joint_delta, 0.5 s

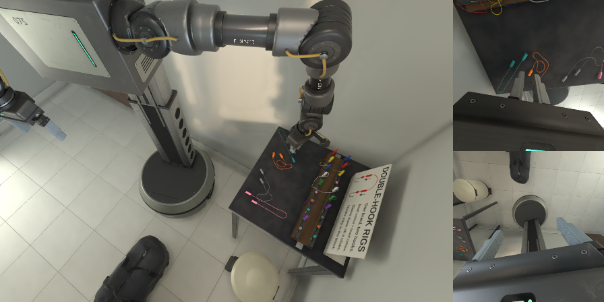R joints 114 4 -92 136 -72 17 -135, 313 -47 1188, 0 0 -100, 0 -100 0, 110. L joints 12 99 -111 93 8 7 -41, 11 696 891, -1 -2 -100, 78 -63 0, 18. Torso joints 890. Base. Camera 524 557 1689, -47 -15 -87, -25 97 -3

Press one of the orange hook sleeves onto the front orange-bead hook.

L501454611450248601359500
